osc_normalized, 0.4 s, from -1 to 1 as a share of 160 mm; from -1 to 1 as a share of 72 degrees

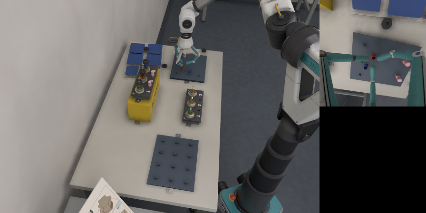R 174 -653 32, 0 1 -100, -75 -66 0, 25, tips 0 -19 167, 16 10 167, -17 10 167. Base. Camera 743 461 1063, -25 -63 -74, -94 35 2

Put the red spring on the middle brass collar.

[0.003, -0.002, -0.005, 0.000, 0.000, 0.000, 0.70, 0.000, 0.000, 0.000, 0.000, 0.000, 0.000, 0.000, 0.000, 0.000, 0.000, 0.000, 0.000]
